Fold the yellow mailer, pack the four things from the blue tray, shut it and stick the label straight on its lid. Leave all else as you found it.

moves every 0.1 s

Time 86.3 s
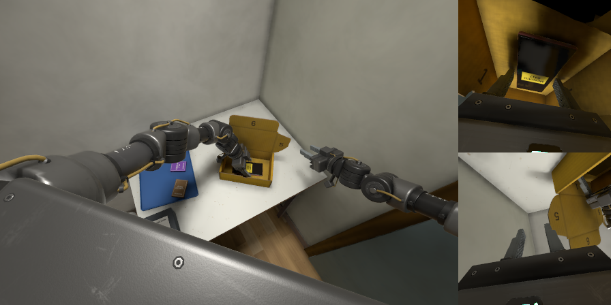C556 R580663364466549580408500460041e631594263 L525703365549587494512500599080e458605331 E518556

L500479500
L498458500
L489449503500496500500
L479457503500491500500e448486512
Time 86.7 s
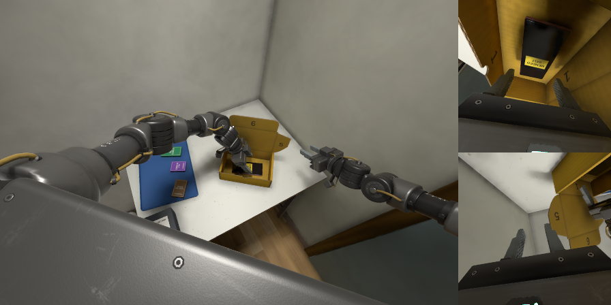C556 R580663364466549580408500460041e631594263 L524691365549587495510500599080e445601336 E518556

L468472505500486500500
L461488506499483500500
L456498506499481501500
L455500507499481500500
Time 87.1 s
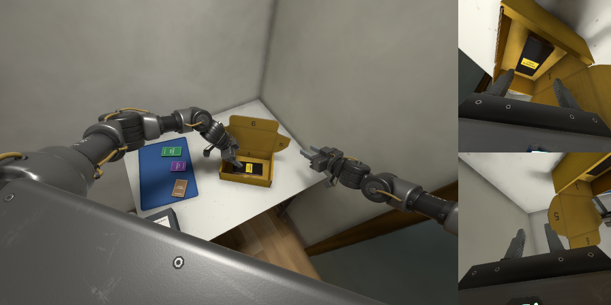C556 R580663364466549580408500460041e631594263 L509683368549587506488500599080e425600336 E518556

L455500507500481500500
L455500507500480500500
L456500507500480501500
L455500507500481500500e465497487
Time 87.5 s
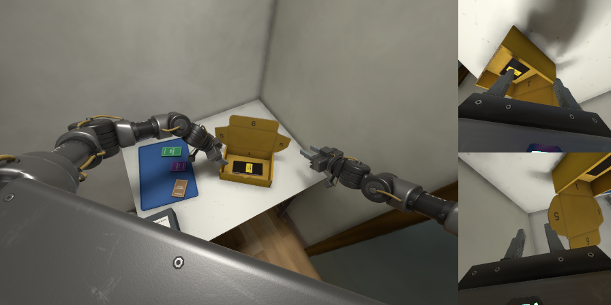C556 R580663364466549580408500460041e631594263 L491683371545587519461500592080e408602330 E518556

L457501507500481500500e468495488
L458501508500481500500
L460503508499481500500
L461503510500481501500
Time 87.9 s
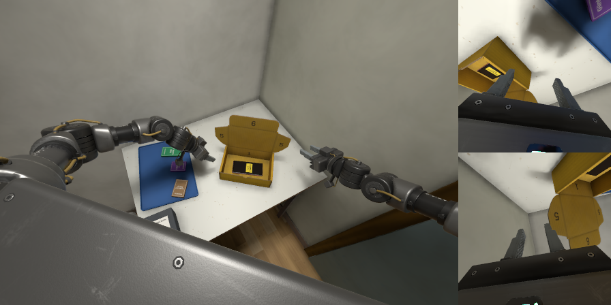C556 R580663364466549580408500460041e631594263 L474684374538588529438501578080e396600325 E518556

L464505510500481501500
L466506511500481500500
L467506511500480500500
L466506511500480501528
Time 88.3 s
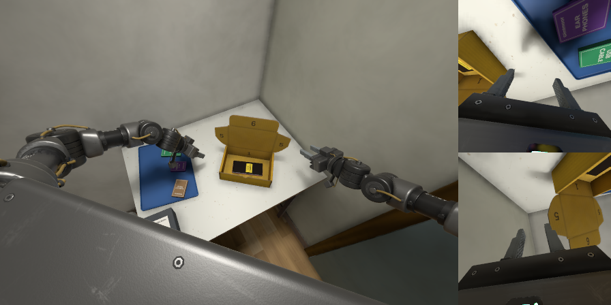C556 R580663364466549580408500460041e631594263 L460686378529588538419501559080e390600321 E518556

L466506512500481501500
L466506511500481500500
L465506511500481500500e494499496
L465506511500480501500e495498497
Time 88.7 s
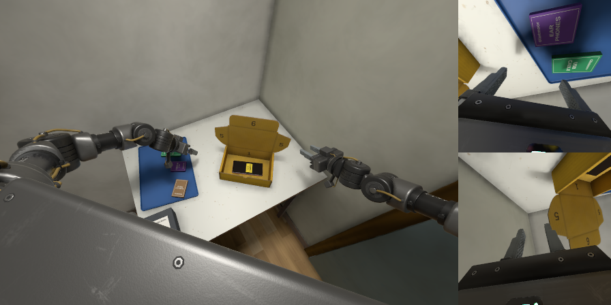C556 R580663364466549580408500460041e631594263 L446689383517588544406500535108e387601318 E518556

L465505511500480501500
L466506510500480500500
L466506510500481500500
L468506509500482501500
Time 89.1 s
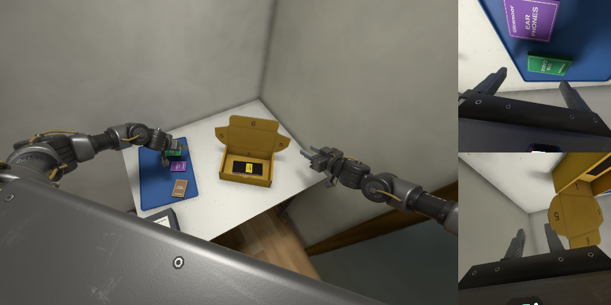C556 R580663364466549580408500460041e631594263 L432691388504588547400500508108e386601317 E518556

L479504506500488501500
hold
hold
L500499500
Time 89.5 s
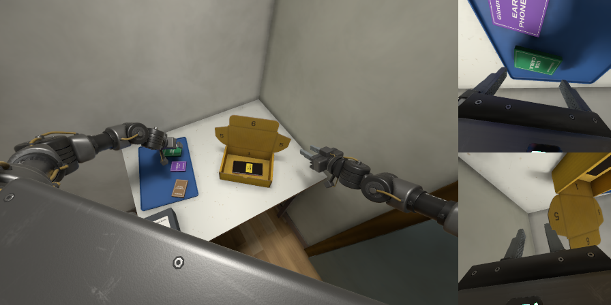C556 R580663364466549580408500460041e631594263 L427692389498588547400499497108e386602316 E518556

hold
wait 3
L500499500
hold
hold
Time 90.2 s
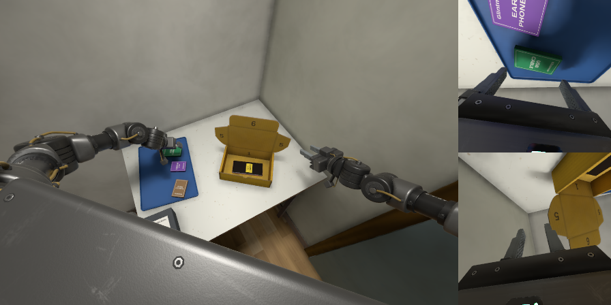C556 R580663364466549580408500460041e631594263 L427692389498588547400499497108e386602316 E518556

hold
L500507500
L500515500
L500519499
L499518499500501500500
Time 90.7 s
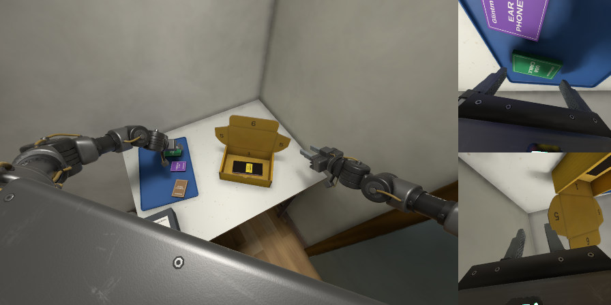C556 R580663364466549580408500460041e631594263 L427697389498588547400499497108e388604316 E518556

L500518499
L500517499
L500511499
hold
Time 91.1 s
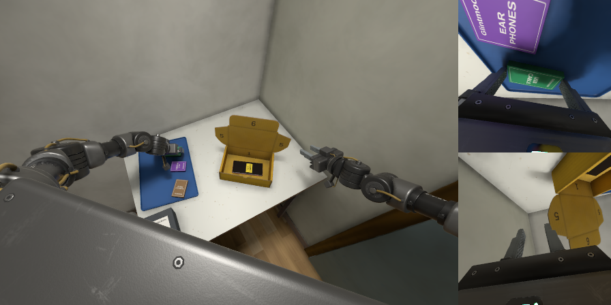C556 R580663364466549580408500460041e631594263 L427703389499588547400499498108e391607316 E518556

hold
L500500500500500500497
hold
hold
L500499500500500500497
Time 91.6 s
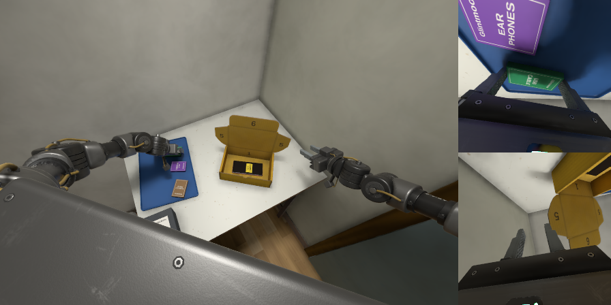C556 R580663364466549580408500460041e631594263 L427703389499588547400499498105e391607316 E518556

hold
L500499500500500500497
L500500500
L500500500500500500497
hold
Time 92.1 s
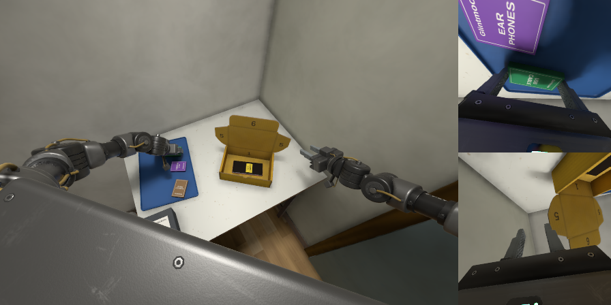C556 R580663364466549580408500460041e631594263 L427703389499588547400499498099e391607316 E518556

hold
L500500500
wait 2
L501479500e489488503
L506460499e482480504
L519458495500501500500e488484505
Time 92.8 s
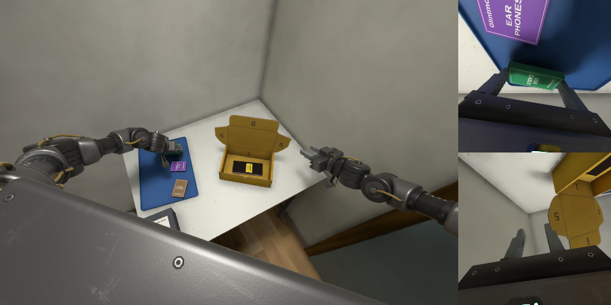C556 R580663364466549580408500460041e631594263 L427695389499588547400499498099e388603316 E518556

L536472488500502500500e501496505
L547483485500503500500e512505506
L551490484500504500500e519509506
L552493484500504500500e523512507
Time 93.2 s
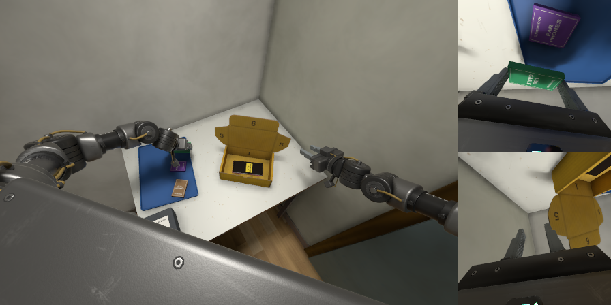C556 R580663364466549580408500460041e631594263 L444687384501588547400499502099e391603319 E518556

L551494483500504500500e526513507
L551493483500503500500e529514507
L552493484500503500500e532514507
L553494485500504500500e535514507
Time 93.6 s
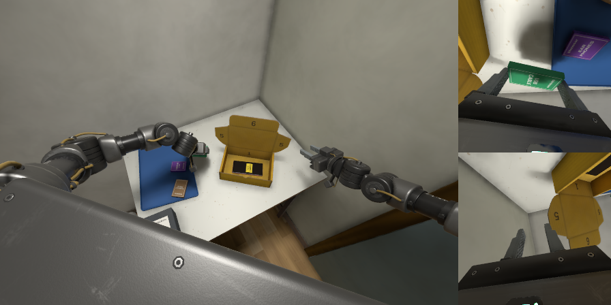C556 R580663364466549580408500460041e632594263 L465684377503588547400499507099e402609321 E518556

L553496486499504500500e537514506
L553497488499503500500e541512506
L554499490500503500500
L553500492500503500500
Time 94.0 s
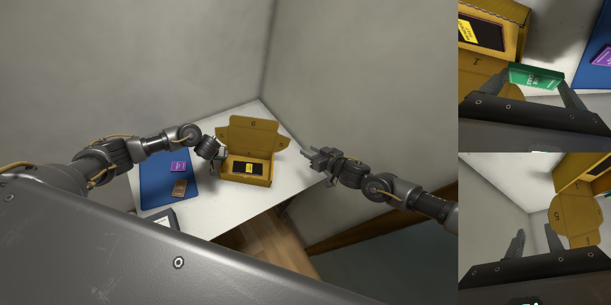C556 R580663364466549580408500460041e631594263 L486683372505588546401499512099e418614323 E518556

L554501491500503500500
L554500491500503500500
L553501491500504500500e544500504
L552505492e544497504
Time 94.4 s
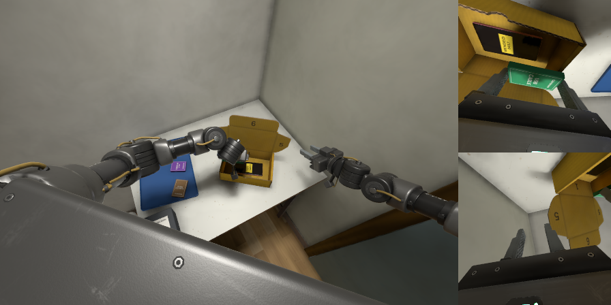C556 R580663364466549580408500460041e631594263 L508684368507589546401499516099e437616324 E518556

L546513493500503500500
L531529494
L513541498
L501539500
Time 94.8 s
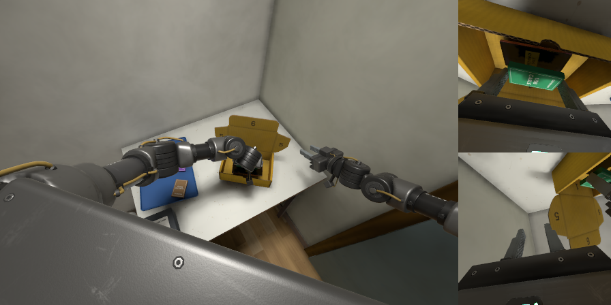C556 R580663364466549580408500460041e631594263 L521694366507589546402499519099e450616323 E518556

L498526500501500499510
L498513500
hold
hold
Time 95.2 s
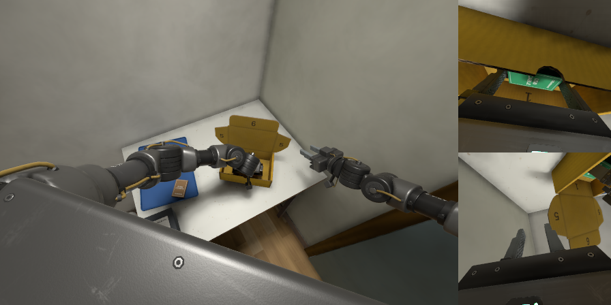C556 R580663364466549580408500460041e631594263 L521701366508588546402499519109e452617322 E518556

hold
hold
L500479499499500500500e493496506
L498460498e486495508
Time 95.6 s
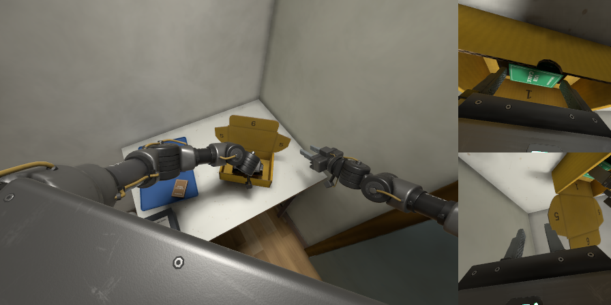C556 R580663364466549580408500460041e631594263 L521696366508589546402500519109e451616323 E518556

L487453498499500500500e477498505
L473463495e470504498
L459478494498499500500e463508494
L450491492497499501500e458509491
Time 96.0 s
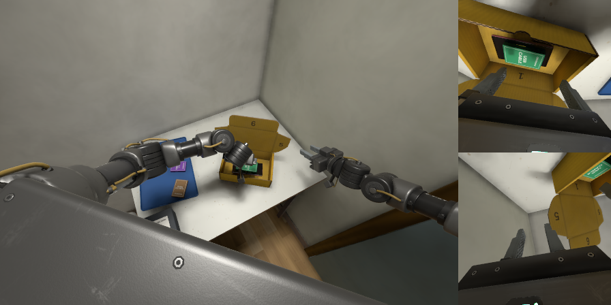C556 R580663364466549580408500460041e631594263 L510683364508589544402500519109e440617323 E518556

L445498491496499501500e456507489
L445500490496499501500e456504489
L445500490497498501500e457501489
L446500489497498501497e457499489
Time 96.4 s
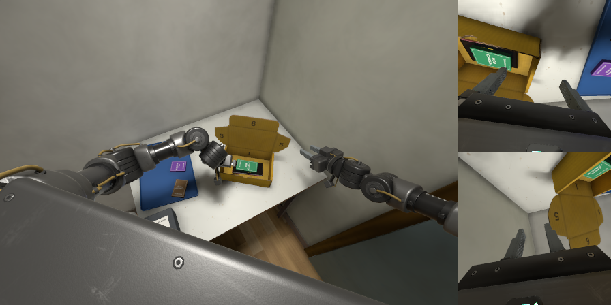C556 R580663364466549580408500460041e631594263 L488683360507591540401500517109e422619319 E518556

L447501488496499501500e457496489
L447503486496499501500e456493488
L450507482495499501497
L452511476494498501500
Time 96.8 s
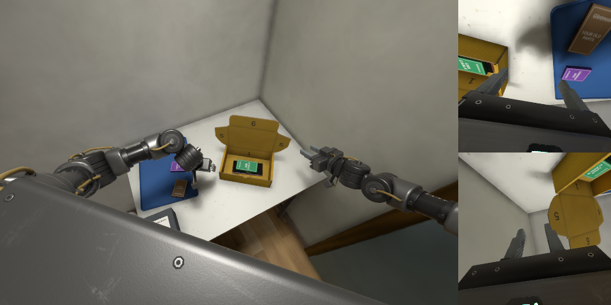C556 R580663364466549580408500460041e631594263 L467685354505594534401500516103e404617314 E518556

L454513472494498501497
L456514470494498501500
L457515470494498501497
L459515472494498501500
